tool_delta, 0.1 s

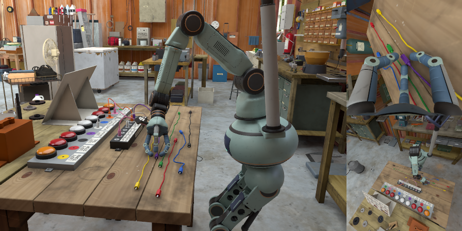R -59 443 1057, -1 64 -77, 2 77 64, 28, tips 0 -22 147, 19 11 147, -19 11 147. Base. Camera 464, 0 27 96, 100 -1 0

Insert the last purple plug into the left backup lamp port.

R500501502500500500501i501501500m500500500 B500500500
